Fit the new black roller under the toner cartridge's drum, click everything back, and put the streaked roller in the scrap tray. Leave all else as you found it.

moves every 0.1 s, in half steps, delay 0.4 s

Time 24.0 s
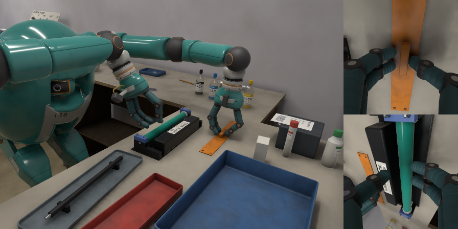C523 R491578421550586497425546547029t500476646i512522647m488522647e418530362 L546590436495600503585506447017t500520644i512486647m488485647e508537496

L478442520496472500500t500500501e517468545
R500500504 L469444527496456500500e517466565
R503500512496502498500 L461456534494442501500
R508500523492504497500 L457474536492432501500
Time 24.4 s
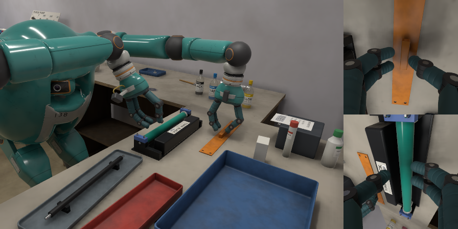C523 R491578421550586497425546547029t500476646i512522647m488522647e418530362 L546586436495600503585506448020t500519645i512483647m488482647e508535496

R514500537488506497500 L456488539492424503500
R517500549484508498500e560484554 L454494539492420505500
R517500553482508498500e563482566 L452500539495418509500
R518500555482508498500e562484572 L450502541497418514500
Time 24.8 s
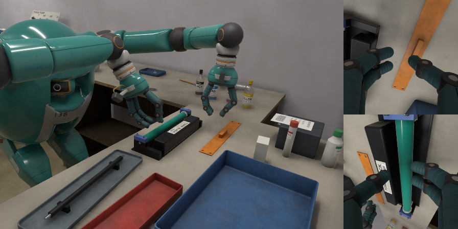C523 R491578423551586495425547547029t500476646i512522647m488522647e421529365 L538574442495600496598504482021t500519645i512482647m488481647e512529514

R517500553484508498500e556488573 L450506541498420518500e498496559
R517498551484508498500e550488573 L453504537498424516500e494494561
R514500543486508497500e539490564 L459506532499438514500e493492551
R509502529490506499500 L472504523501456512500e495498533
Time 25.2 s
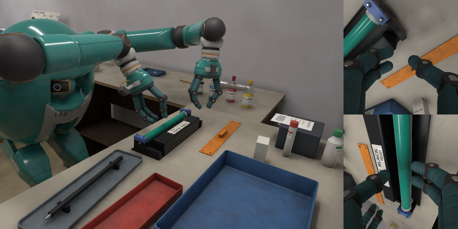C523 R495578431552584483428553545029t500476646i512522647m488522647e431527374 L529573449496599489594507533021t500519645i512482647m488481647e513529527

R506500516 L485502514501474508500e496498521
R503500506 L494502505e499498506
R500500500500500500500 L498500500500498500500e500500500
hold
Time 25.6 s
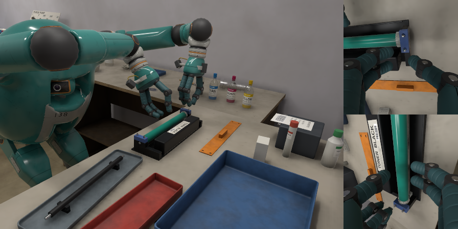C523 R498578442552580470432560542029t500476646i512522647m488522647e441524389 L519574457492599485562517576021t500519645i512482647m488481647e512528539

hold
R504506498 L500506500
R508512495 L500514500
R511518493 L500522500500502502500
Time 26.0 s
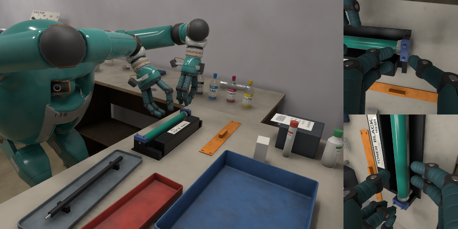C523 R499578444551579468433561542029t500476646i512522647m488522647e443524393 L517574459491598484552518583021t500519645i512482647m488481647e512527542

R513522491 L498524500
R513522491 L498522500500500502500
R513520491 L500520500
R511518493 L502518500
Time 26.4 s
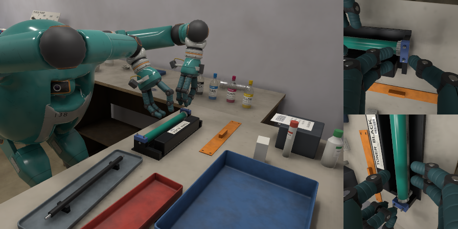C523 R499579443551580468433561542029t500476646i512522647m488522647e443525392 L517576459491598484552519583021t500519645i512482647m488481647e512528542

R510516495 L500516500
R508512495 L500512500
R506510495 L500510502
R504506498 L500510502500500500500i500499500
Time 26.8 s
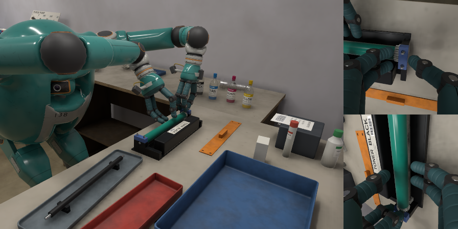C523 R502584441551580468433561542029t500476646i512522647m488522647e443527392 L517580459489598484552519583021t500519645i512482647m488481647e512530542

hold
hold
hold
Rt500505500i500495500m500495500 Lt500495500i500504500m500504500
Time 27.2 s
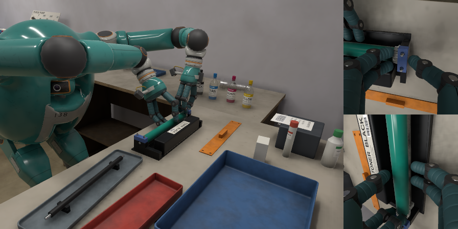C523 R504587440551580468432561542029t500476646i512522647m488522647e444529391 L517582459489598483553520583021t500519645i512482646m488482646e512531542

hold
Rt500505500i500494500m500495500 Lt500495500m500504500
Rt500504499i500497499m500497499 Lt500500499i500504500m500505500
Rt500516493i500488495m500488495 Li500505500m500505500
Rt500527486i500480491m500480491 Lm500505500
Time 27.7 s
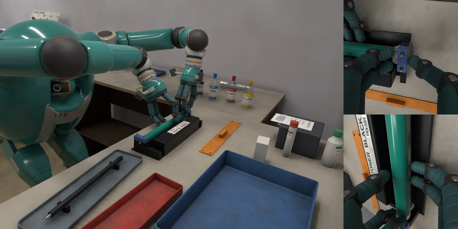C523 R504587440551580468433561542027t500477646i512521647m488521647e444530391 L517582459489598483553520583019t500518646i512482646m488482646e512531543

Rt500527486i500479491m500480491 Li500504500m500505500
Rt500528486i500478491m500478491 Li500505500m500505500
Rt500529485i500477490m500477490 Lt500499500i500505500m500505500
Rt500529484i500476489 Lt500499500i500506500m500506500
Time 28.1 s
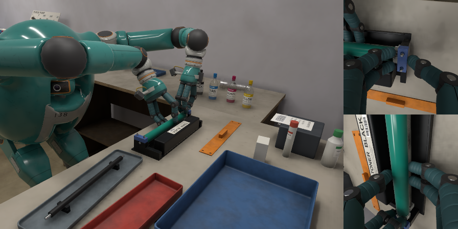C523 R504587440551580468433561542019t500481645i512517646m488518646e444530391 L517582459489598483553520583016t500518646i512485646m488485647e512531543

Lt500499500i500506500m500506500
Li500507499m500507499
Li500508499m500508499
Lm500507499
Lt500487495i500510495m500510495
